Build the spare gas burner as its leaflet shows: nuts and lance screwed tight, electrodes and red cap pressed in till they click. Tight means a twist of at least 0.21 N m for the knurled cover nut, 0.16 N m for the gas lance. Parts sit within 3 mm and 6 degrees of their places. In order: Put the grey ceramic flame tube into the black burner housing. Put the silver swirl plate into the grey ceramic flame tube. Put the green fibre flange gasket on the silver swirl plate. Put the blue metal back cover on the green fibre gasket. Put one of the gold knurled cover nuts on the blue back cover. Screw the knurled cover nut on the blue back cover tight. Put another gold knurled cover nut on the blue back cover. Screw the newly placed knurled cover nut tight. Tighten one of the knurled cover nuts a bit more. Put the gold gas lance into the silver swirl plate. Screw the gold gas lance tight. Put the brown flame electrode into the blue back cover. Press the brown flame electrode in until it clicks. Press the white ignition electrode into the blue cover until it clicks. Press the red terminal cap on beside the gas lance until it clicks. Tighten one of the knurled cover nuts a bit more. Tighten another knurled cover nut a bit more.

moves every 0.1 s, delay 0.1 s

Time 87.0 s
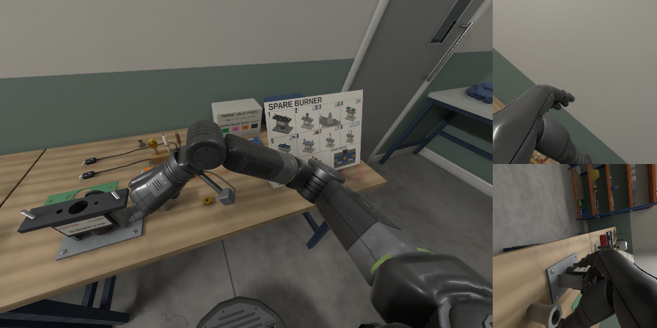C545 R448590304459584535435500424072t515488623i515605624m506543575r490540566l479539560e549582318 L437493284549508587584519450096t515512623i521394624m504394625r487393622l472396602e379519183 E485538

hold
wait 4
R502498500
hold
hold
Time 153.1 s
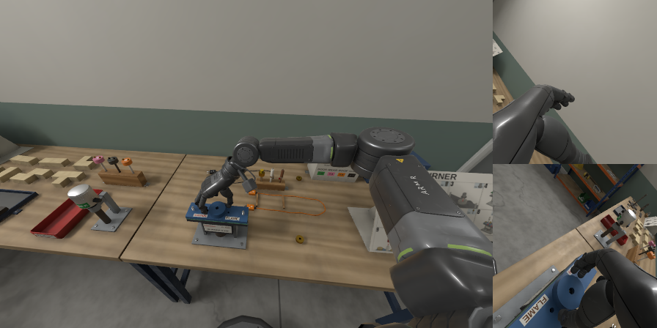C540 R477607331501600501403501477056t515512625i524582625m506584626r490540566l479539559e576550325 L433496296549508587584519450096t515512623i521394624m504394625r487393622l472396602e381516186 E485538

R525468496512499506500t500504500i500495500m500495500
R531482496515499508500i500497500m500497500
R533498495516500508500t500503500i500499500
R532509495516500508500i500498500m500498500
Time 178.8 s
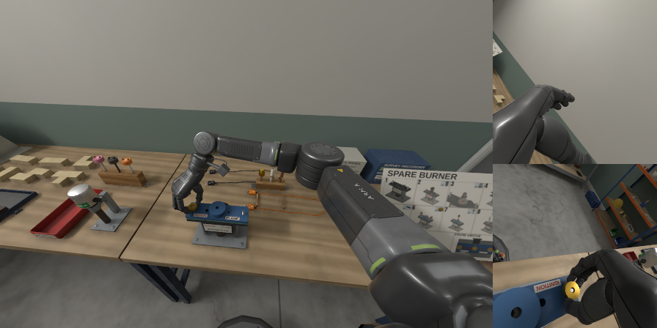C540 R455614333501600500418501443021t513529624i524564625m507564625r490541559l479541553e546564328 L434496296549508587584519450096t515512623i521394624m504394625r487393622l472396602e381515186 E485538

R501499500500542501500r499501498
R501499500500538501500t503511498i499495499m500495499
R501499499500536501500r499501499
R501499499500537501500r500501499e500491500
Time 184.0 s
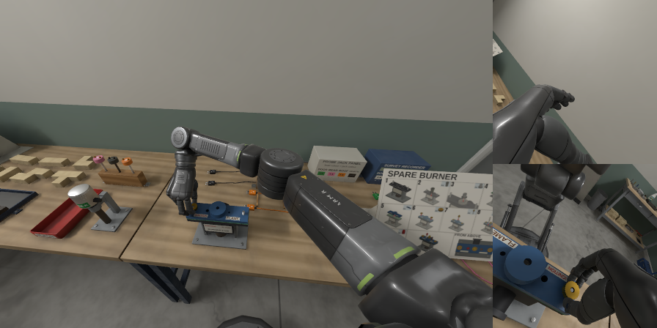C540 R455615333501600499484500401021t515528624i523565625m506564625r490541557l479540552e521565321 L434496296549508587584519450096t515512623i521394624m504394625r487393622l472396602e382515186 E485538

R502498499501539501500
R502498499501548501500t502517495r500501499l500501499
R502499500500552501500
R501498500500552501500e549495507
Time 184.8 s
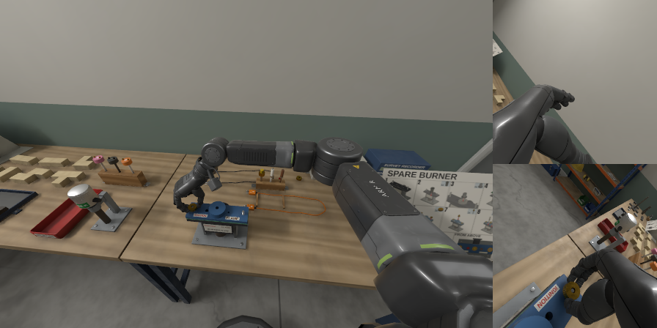C540 R455614333500600500401500490021t513529624i523564625m506564625r490543556l478542551e555559328 L434496296549508587584519450096t515512623i521394624m504394625r487393622l472396602e381516186 E485538

R501498499500535501500e504472499
R501499499500535500500t504512497i499494498m500495498
R501499499500537500500i499493498m500494498
R500499499500540500500t504514496i499492498e485491500
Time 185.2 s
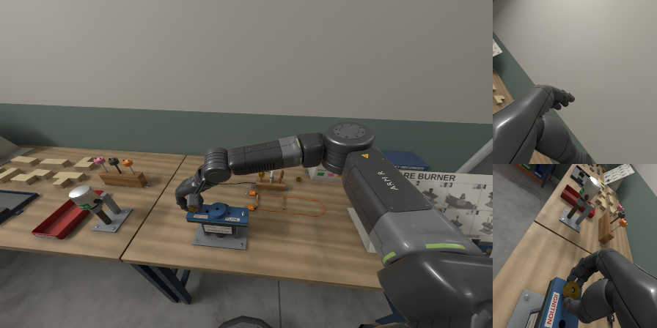C539 R455616333500600499406500533021t514529624i523565625m505565625r490543556l478542550e556552328 L433497296549508587584519450096t515512623i521394624m504394625r487393622l472396602e381516186 E485538

R500499500500544500500
R500499500501549500500t504513496
R500499500501552500500e460501497
R500499500500554500500
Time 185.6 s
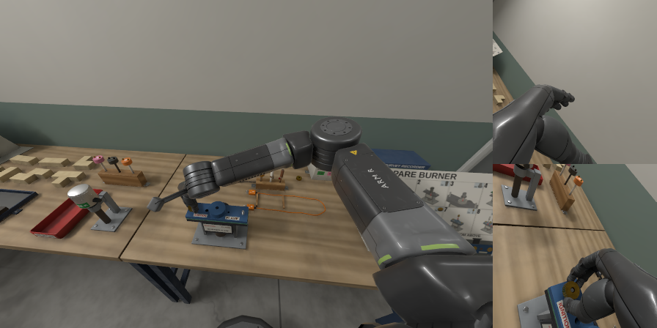C539 R455615333499600500454500589021t515529624i524565625m505564625r490543556l478542550e544550328 L434496296549508587584519450096t515512623i521394624m504394625r487393622l472396602e381516186 E485538

R500499500500554500500e450505491
R500499500500554499500t503513497i499493498m500495498
R500498500500547499500t501506499i500497499m500498499e460518489
R500498500500537499500t501500500i500501500m500501500
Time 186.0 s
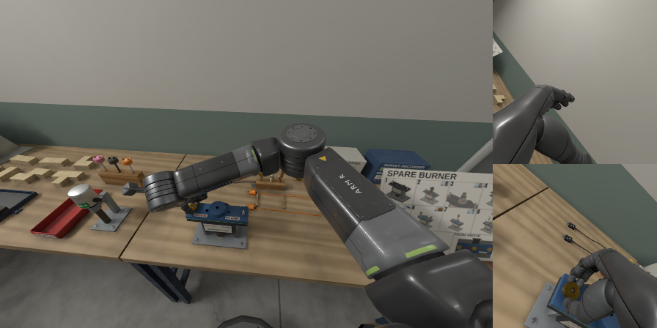C539 R455614333499600500525500597021t514528624i524564625m505564625r490543556l478542550e526554324 L434496296549508587585519450096t515512623i521394624m504394625r487393622l472396602e381516186 E485538

R501499500500515499500t501499500m500501500
R501499500500490499500t501498500i500502500m500501500
R502500500500468499500t500498500i500503500m500501500e524490508
R502500500500455500500t500496500i500504500m500503500
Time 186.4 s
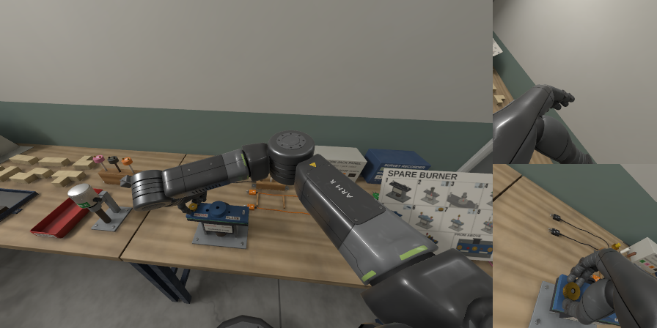C540 R455614333500600501527499596025t515526624i524566625m505566625r490543556l478542550e525555323 L434496296549508587584519450096t515512623i521394624m504394625r487393622l472396602e382515186 E485538

R502499500499449500500t500497500m500503500
R502500500499447500500r500499501l500499501
R501499500500446500500r500500503l501497503
R501499500500446500500m501501500r500498506l500499504e540499503
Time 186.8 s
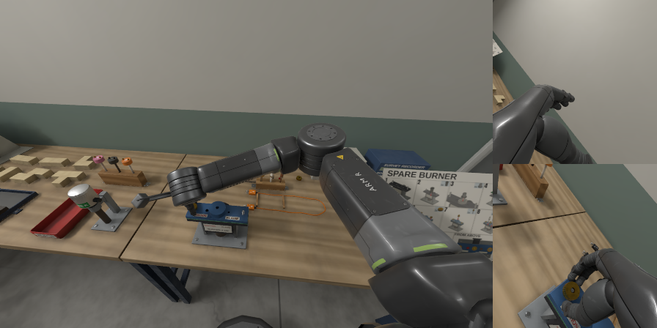C539 R455615333500600500447500585031t515523624i524570625m505569625r490542557l478541552e546553328 L434496296549508587584519450096t515512623i521394624m504394625r487393622l472396602e381516186 E485538

R501499500500450501500r500499504l500499503
R501499501499455501500r500497504l500500506
R501500501499459501500r500498504
R500499501500461501500
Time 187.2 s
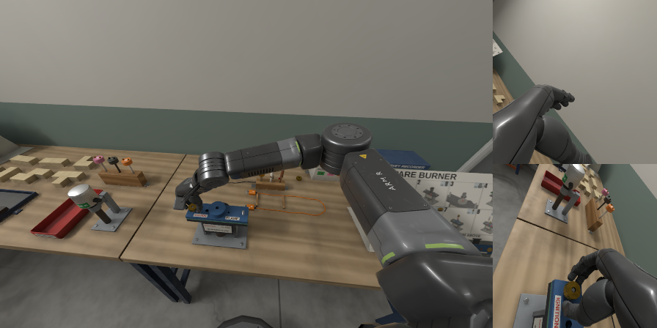C539 R455615333500600500406500534032t515523624i524570625m506570625r490540563l478539558e556553328 L434496296549508587584519450096t515512623i521394624m504394625r487393622l472396602e381516186 E485538

R500499502500462501500
R500499501500463500500r500501501
R501500501500460500500r500501501
R501500500500456500500
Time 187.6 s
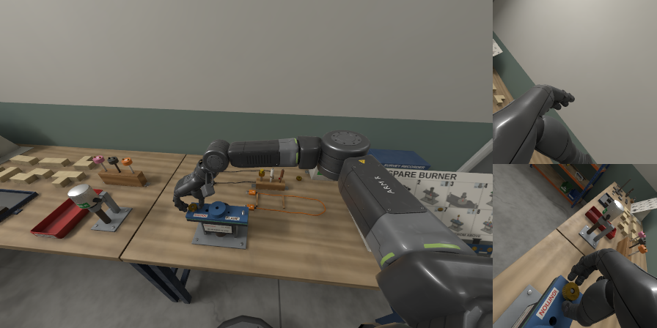C539 R455615333500600500402500479032t515523624i524570625m506570625r490540565l478540559e554560328 L433496296549508587584519450096t515512623i521394624m504394625r487393622l472396602e381516186 E485538

R501500500500452500500
R501499500500449500500
R500499500500447500500
R500499499500447500500t500502500i500499500m500498500
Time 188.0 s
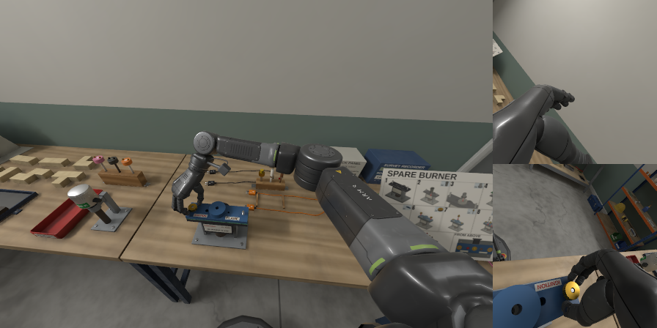C540 R455615333500600499440500420032t515523624i524570625m506570625r490540566l478540559e537566326 L434496296549508587585519450096t515512623i521394624m504394625r487393622l472396602e381516186 E485538

R501499499500454500500t500505500i500495500m500495500
R502499500501464500500m500495500e456490487
R502499501501478499500t501500500i500495500m500495500
Rt500504499i499500500m500499499
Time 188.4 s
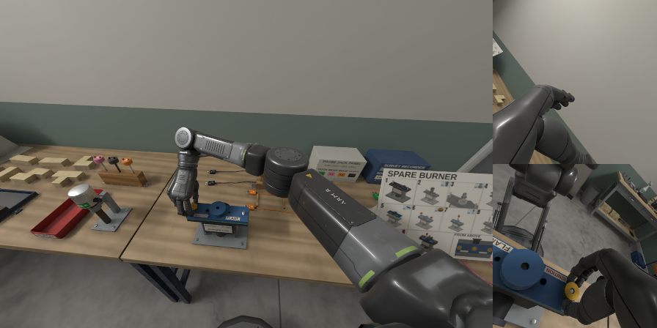C539 R455615333500600499488499401025t515525625i524565625m506565625r490540566l478540559e520564321 L434496296549508587585519450096t515512623i521394624m504394625r487393622l472396602e382515186 E485538

Rt501510497i499498499m500497498r500500498l501500499
R502499500501500500500t501518495i499495498m500495497r500500497l501500497
Rt501518495i499493497m500493497
Ri499492498m499492498r500500497
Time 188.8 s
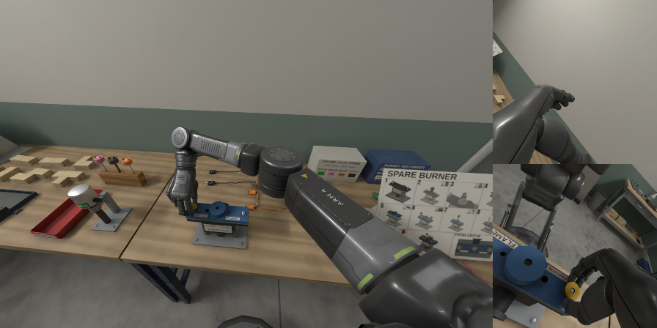C540 R455615333500600499489499401022t515528624i523565625m506565624r490540563l479540557e519564321 L434496296549508587584519450096t515512623i521394624m504394625r487393622l472396602e382515186 E485538

Rr500500497l500500498
R501498499500509500500l500500498
R501499500500522500500t502517495m500493497r500500497l500501498
R502499500500536500500l500501498
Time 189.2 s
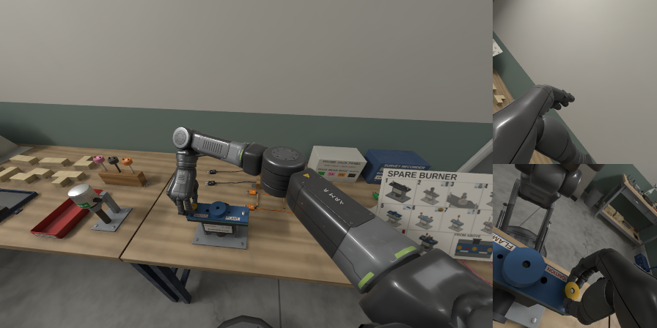C539 R455615333501600499481500402021t514528624i523565625m505564625r490540560l479540555e521564321 L434496296549508587584519450096t515512623i521394624m504394625r487393622l472396602e382515186 E485538

R502499500501546500500t502513497i500495498m500496498r500501497l500501498e555504514
R502499500501551501500t502512497l500501498
R501499500500553501500t503514496i499494498m500494498l500501498e553495508
R501499499500550501500t503515496i499492498m500493497r499501499
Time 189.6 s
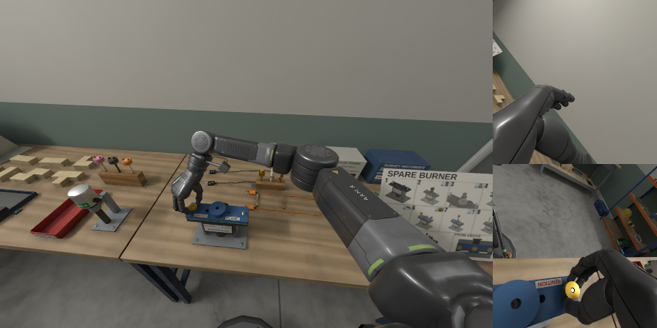C540 R455615333501600500419501442021t514528624i524565625m506564625r491541557l478541552e546565328 L434496296549508587584519450096t515512623i521394624m504394625r487393622l472396602e381516186 E485538

R501499499500546501500t503516495e531476503
R501499499500542501500r499501499
R501499499500537501500i498493498r500501499
R500499499500535501500e503471499
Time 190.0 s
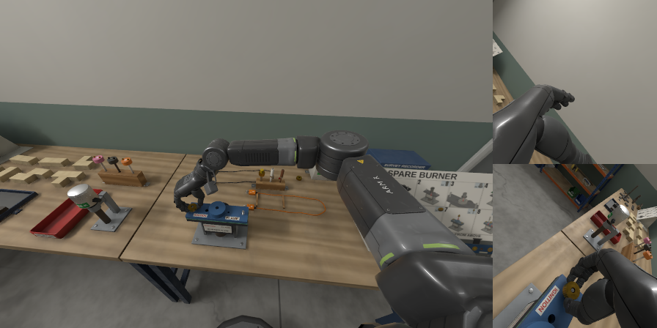C540 R455615333500600500400500493021t514529624i524564625m506564624r490542556l478542551e555557328 L433496296549508587584519450096t515512623i521394624m504394625r487393622l472396602e381516186 E485538

R501499500500534500500
R501499500500536500500e491478498
R501499500500538500500
R501499500501541500500
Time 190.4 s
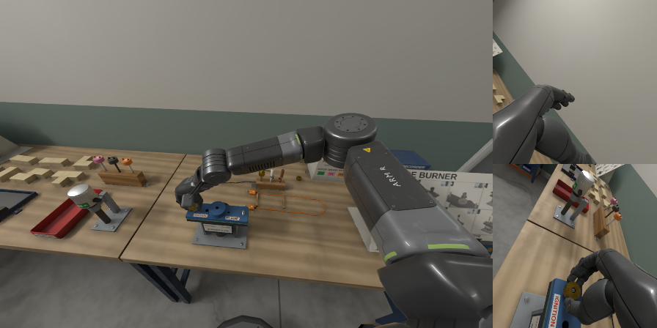C539 R455615333499600499409500542021t513529624i524565625m506565625r490542556l478542551e555548328 L434496296549508587584519450096t515512623i521394624m504394625r487393622l472396602e381516186 E485538

R500499500501547500500e471499499
R500499500500551500500t505515496i499492498m500492497r500501500
R500499500500553499500e455502495
R500499501500554499500
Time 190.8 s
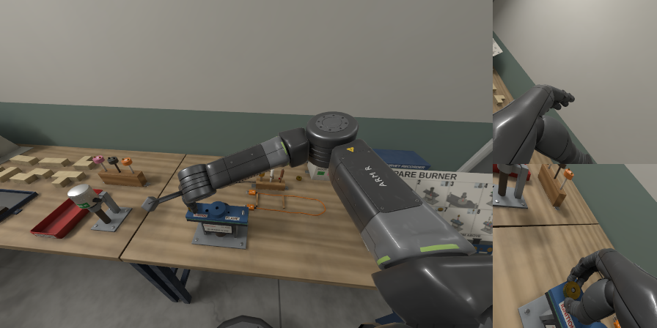C539 R455615333499600499455500589021t514529624i524565625m506565625r490543556l478542551e545547327 L433496296549508587584519450096t515512623i521394624m504394625r487393622l472396602e381516186 E485538

R500499501501554499500e450506489
R501499500501551499500t502510498i499495499m500495499
R501498500500542499500t500502500i500499500m500499500e466520490
R501499500500525499500t500499500i500501500m500501500
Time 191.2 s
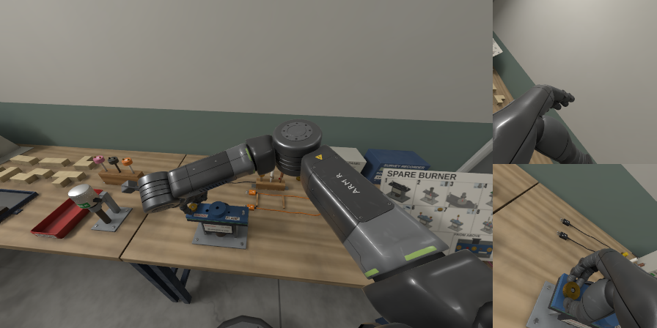C539 R455615333499600500532500595022t514528624i524565625m506565625r490543556l478542551e524552323 L434497296549508587585519450096t515512623i521394624m504394625r487393622l472396602e382516186 E485538

R501499500500500499500t500499500i500502500m500502500e499511500
R502499500500477499500t501498500i500503500
R502499500500460500500t500498500i500503500m500502500
R502499500500451500500t500498500e543500512
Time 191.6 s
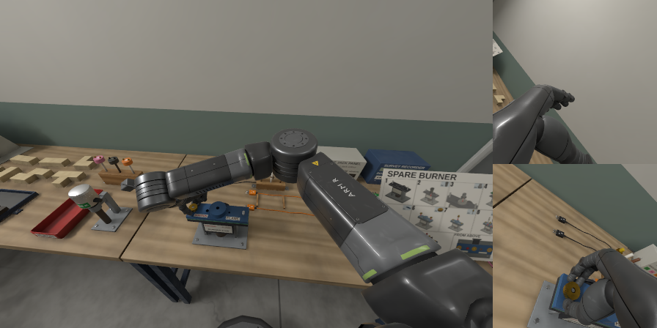C539 R455615333500600500518500598026t514526624i524567625m506567625r490543556l478542551e526555324 L434497296549508587584519450096t515512623i521394624m504394625r487393622l472396602e382515186 E485538

R502500501500447500500t500498500r500499501l500499501
R501500501500447500500i500501500m500501500r500500503l500500503e546499507
R501499501500446500500m501501500r500498506l500499504
R501499500500448500500t501499500m501501500r500499504l501497504
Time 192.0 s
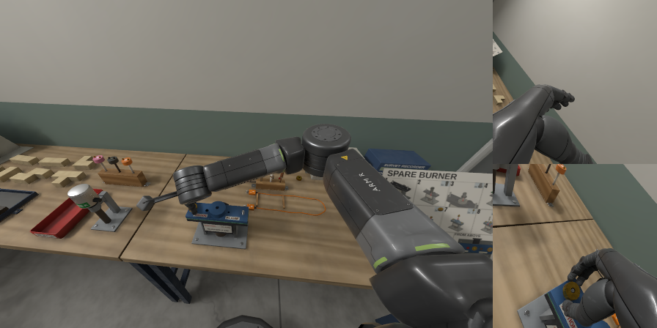C539 R455615333500600500445500584030t514525624i524569625m506569625r490542558l478541553e544554328 L434496296549508587584519450096t515512623i521394624m504394625r487393622l472396602e381516186 E485538

R501500500499454500500i500501500r500497504l501498504e526499500
R501499501499457501500m500501500r500498503l501499504
R501499502499460501500r500499503
R501500502500462501500
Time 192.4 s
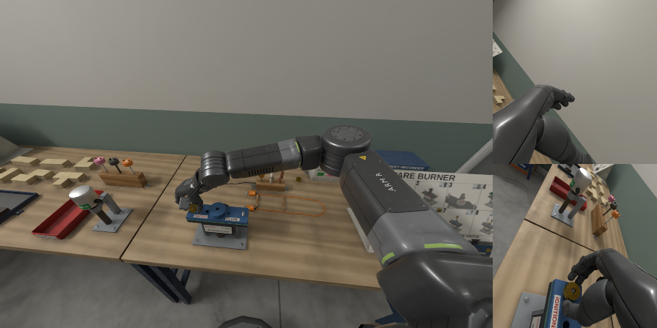C539 R455616333500600500405500531031t515524624i524570625m506570625r490539564l479539558e555554329 L433498296549508587584519450096t515512623i521394624m504394625r487393622l472396602e381516186 E485538

R500499501500463501500r500500502l500500501
R501500501500461500500r500501501e492527500
R501500500500458500500r500501501
R501500500500454500500
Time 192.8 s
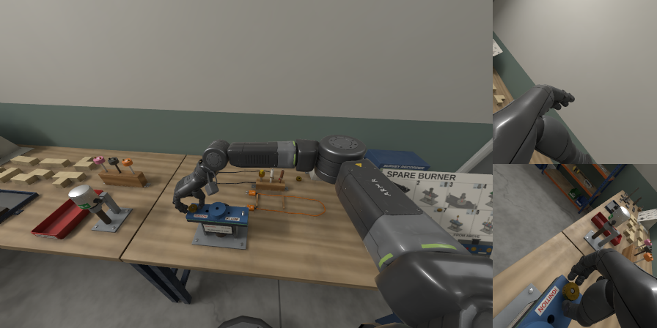C539 R455615333500600500405500470032t515524624i524570625m506570625r490540566l479539559e553563328 L433497296549508587584519450096t515512623i521394624m504394625r487393622l472396602e381516186 E485538

R500498500500450500500
R500499500500447500500
R500499500500447500500e443497490
R501499500500450500500t500504500i500495500m500495500
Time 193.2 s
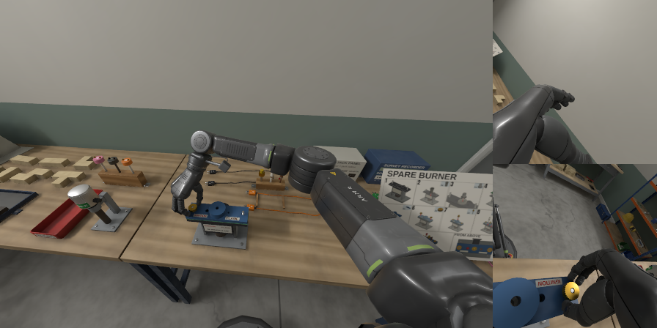C539 R455615333500600499441499419032t515524624i524570625m506570625r490540566l479539559e540567327 L433497296549508587585519450096t515512623i521394624m504394625r487393622l472396602e381516186 E485538

R501499500501459500500
R502499500501472500500m500495500
R502499500501487499500t500501500i499500500m500500499
Rt500506499i499498500m500498499r500500499l500500499
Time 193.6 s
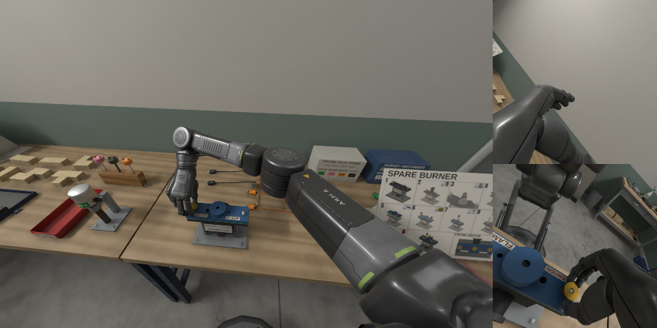C540 R455614333500600499489499401025t515526624i524566625m506565625r490540566l479539559e520564321 L434496296549508587584519450096t515512623i521394624m504394625r487393622l472396602e382515186 E485538

Rt501512497i499496499m500496498r500500497l501500497
Rt501512497i499495499
Rt501513497i499493498m500494499r500500497
Rr500500497l501500497
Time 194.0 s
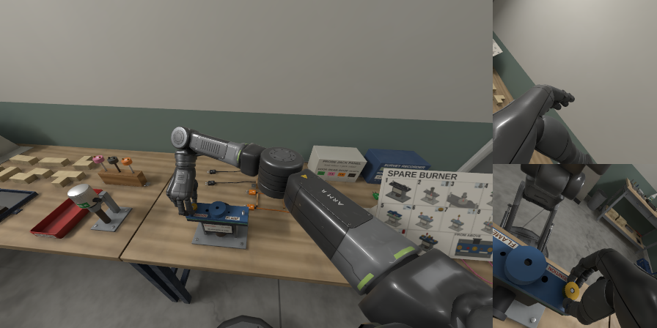C540 R455615333500600499489499401022t515528624i523565625m506565624r490540563l479539557e519564321 L434496296549508587584519450096t515512623i521394624m504394625r487393622l472396602e382515186 E485538

R501500500
Rt502514496m499494498r500500497
Ri499493498r500500497l500500498
Rl500500498
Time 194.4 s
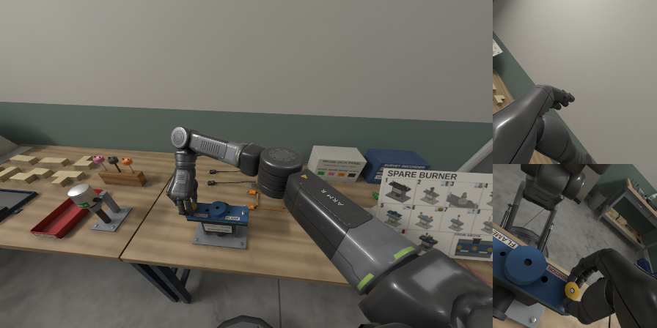C539 R455615333501600499489500401021t515528624i523565625m506564625r491540560l480539554e519564321 L434496296549508587584519450096t515512623i521394624m504394625r487393622l472396602e382515186 E485538

Rt502514496r499501497l500501498
R500500500500501500500t502515496i499492498m500493497
R501500500500510500500l500501499
R501500500500523500500t501516495r500501499l500501499e529502510
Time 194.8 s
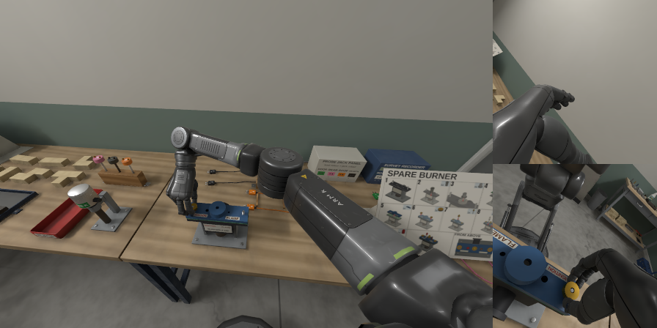C539 R455615333501600500488500401021t516528624i523565625m506563624r490541557l479540552e519564321 L434496296549508587584519450096t515512623i521394624m504394625r487393622l472396602e382515186 E485538

R501500500500537501500t501517495i499491498
R501500500500547501500r500502499l500501499
R502500500500552501500e556502512
R501500500500553500500
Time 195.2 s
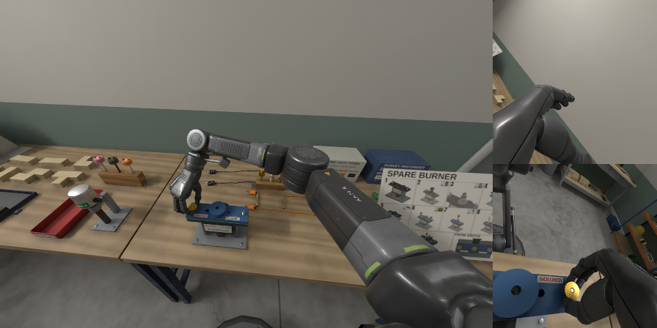C539 R455615333500600500437500422021t515528624i524565625m506563624r490542556l478541551e535566326 L434496296549508587584519450096t515512623i521394624m504394625r487393622l472396602e381516186 E485538

R501500499500549500500e541484505
R501500499500545501500
R501500499500541501500e521473501
R501500500500538501500
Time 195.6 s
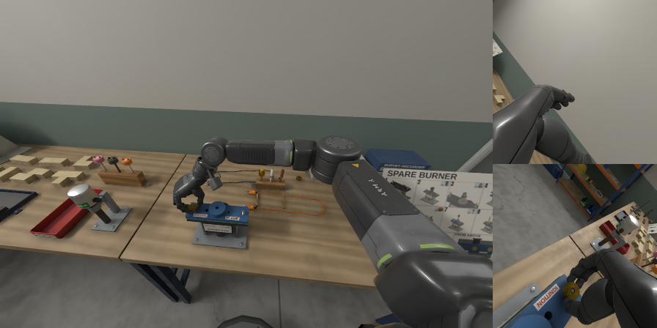C540 R455615333500600500401500487021t514528624i524564625m506564624r490543556l478541551e555558328 L434496296549508587584519450096t515512623i521394624m504394625r487393622l472396602e381516186 E485538

R500500500500535500500e503469499
R501500500500534500500
R501501499500535499500
R500500500500537500500e486490499
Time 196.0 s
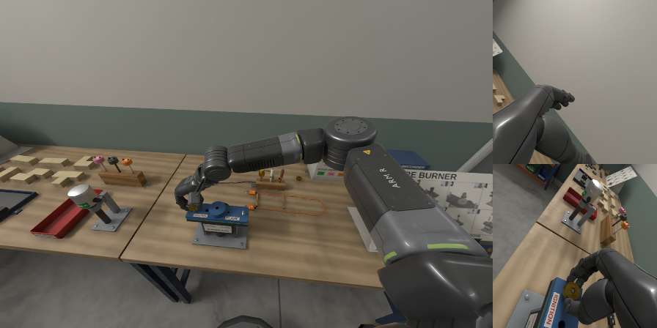C539 R455615333500600499407500536021t513529624i524564625m506564625r490543556l478541551e555548328 L433496296549508587584519450096t515512623i521394624m504394625r487393622l472396602e381516186 E485538

R500500500500541500500
R501500500501546500500t505516495m500492497
R500500500501551499500e460500497
R500500500500554499500
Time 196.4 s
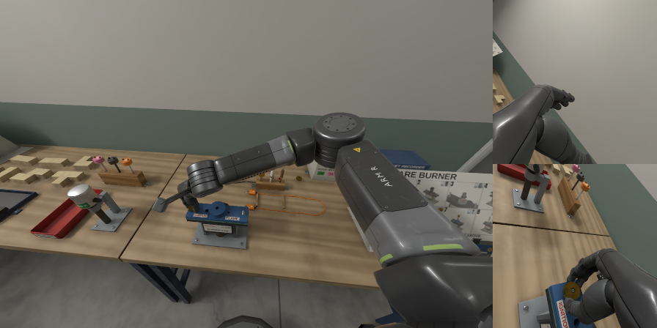C539 R455615333499600500439500579021t514529624i524565626m506564625r490543556l478541551e549547328 L434496296549508587584519450096t515512623i521394624m504394625r487393622l472396602e381516186 E485538

R500500500500555499500e451503492
R500500500501554499500
R500500500501550499500t502510497i499495498m500495498
R500500500500541499500t500502500i500499500m500499500e466522490
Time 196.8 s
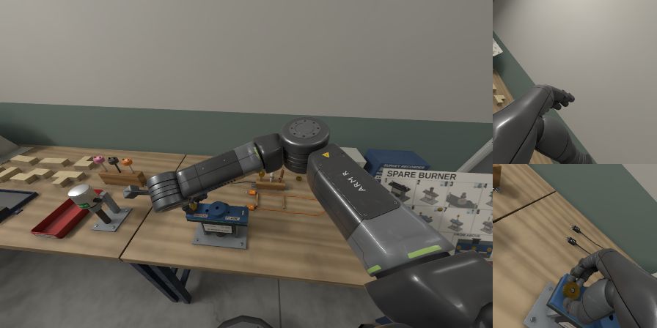C539 R455615333499600501519500598021t515528624i524564625m506564624r490543556l478541551e527550324 L434497296549508587584519450096t515512623i521394624m504394625r487393622l472396602e381516186 E485538

R500500500500525499500t500499500i500501500m500501500
R500500500500500499500t500499500i500502500m500501500e499512500
R501500500500477499500t501498500i500502500m500502500
R502499500500460500500t501498500i500503500m500502500
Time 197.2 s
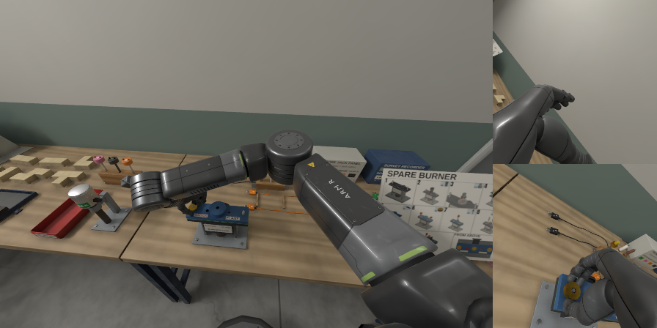C539 R455615333500600501525500597025t514527624i524567625m506567625r490543556l478541551e526555324 L434496296549508587584519450096t515512623i521394624m504394625r487393622l472396602e382515186 E485538

R502498500500451500500t500497500m500503500
R502499500500447500500t500498500
R501500501500448500500i500502500r500499502l500499501
R501499501500447500500r500497503l500498505
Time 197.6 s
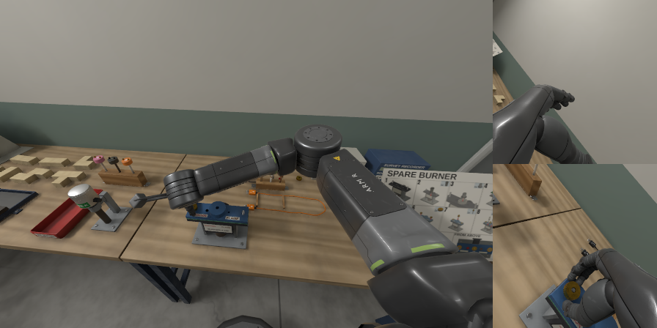C539 R455615333500600500453500588030t514524624i524569626m506569625r490543556l478541551e544554328 L434496296549508587584519450096t515512623i521394624m504394625r487393622l472396602e381516186 E485538

R500499501499449500500r500498506l500499504
R500499501499454500500r500499504l500499503e525498500
R501499501500457501500t501499501r500500503l501499504
R501499502500461501500m500501501r500500502l501499504
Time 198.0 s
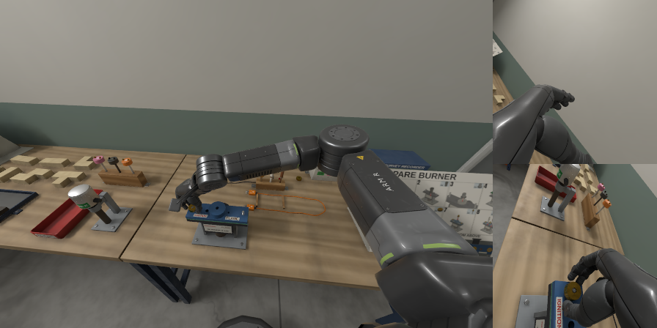C539 R455616333501600500411501545031t514524624i524570626m506569625r490540561l478540555e554554329 L434497296549508587584519450096t515512623i521394624m504394625r487393622l472396602e381516186 E485538

R501500502499463500500r500500502l501500504
R500499501500463500500r500500502
R500499501500460501500r500500502e491527500
R501500500500457500500r500500502
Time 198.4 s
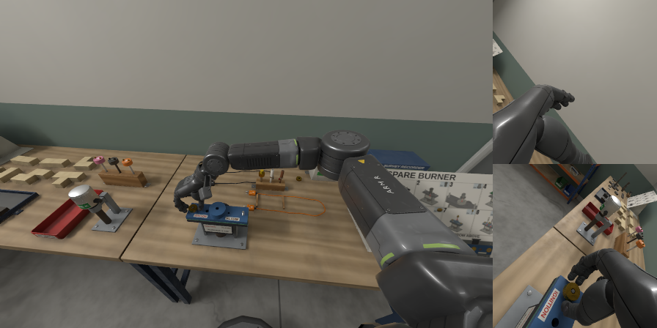C539 R455615333500600500401500485033t515523625i524571626m506571626r490540564l479539559e555560328 L433497296549508587584519450096t515512623i521394624m504394625r487393622l472396602e381516186 E485538

R501500500500454500500r500500502
R501499500500450500500
R501499500500448500500
R500499500500446500500e443498489
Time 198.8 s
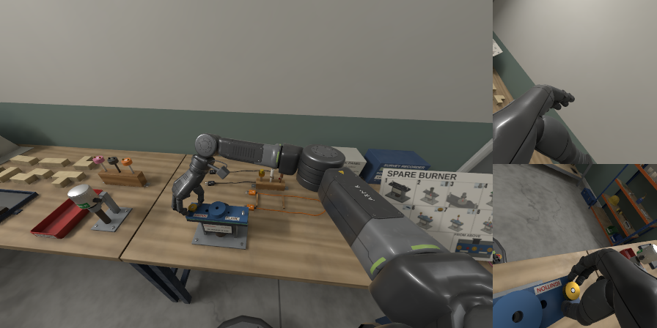C539 R455615333500600499427500432033t515523625i524571626m506571626r490540566l479539560e545566327 L433496296549508587584519450096t515512623i521394624m504394625r487393622l472396602e381516186 E485538

R500499500500451500500t500506500i500494500m500494500
R501499500500460500500
R502499500501472500500t500506500i500494500m500494500
R502499500501486500500t500505498i499499499m500499498
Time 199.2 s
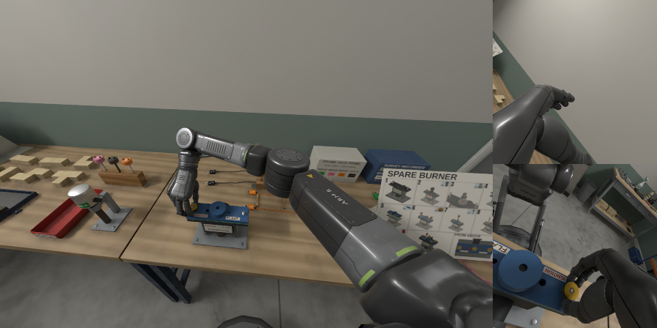C539 R455615333500600498483498402025t516526625i524566626m506565626r490540566l479539560e524565322 L434496296549508587585519450096t515512623i521394624m504394625r487393622l472396602e382516186 E485538

Rt500511497i499497499m500498498r500500498l500500498
Rt500515495i499495498m500496497r500500497
R500499500501500499500t501517495i499493498m500494498l501500497
Ri499492498r500500497
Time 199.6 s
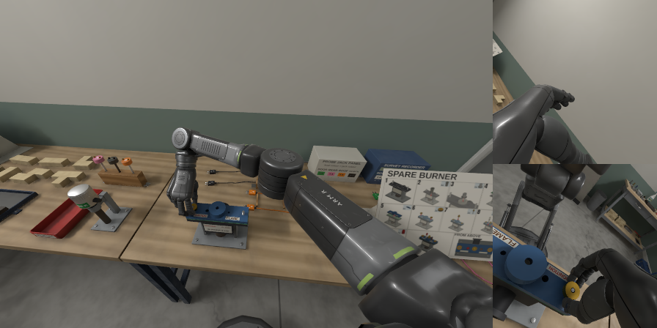C540 R455615333500600499489499401021t516529624i523565625m506564624r490540564l479539558e519565320 L434496296549508587584519450096t515512623i521394624m504394625r487393622l472396602e381515186 E485538

Rt501517495i499491498m500493498r500500497l501501497
R501499499501505500500
R501499499501516500500r500500497l500500498e520499509
R501499500500530501500t500518495r500500497l500500498
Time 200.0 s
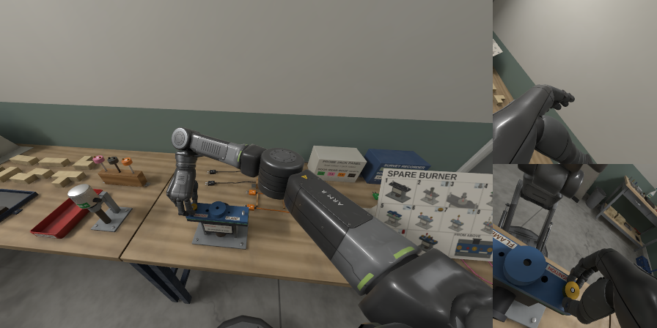C540 R455615333501600500480500402020t516528624i524564625m506563624r490540560l479540555e522565322 L434496296549508587584519450096t515512623i521394624m504394625r487393622l472396602e382516186 E485538

R501499500500543501500
R501499500500551501500t501517495i499493497m500495498r500501498l500501498
R501499500500553500500t501516496i499493498l500501498e555498509
R501499500500551500500t502514496i499494498r499501498
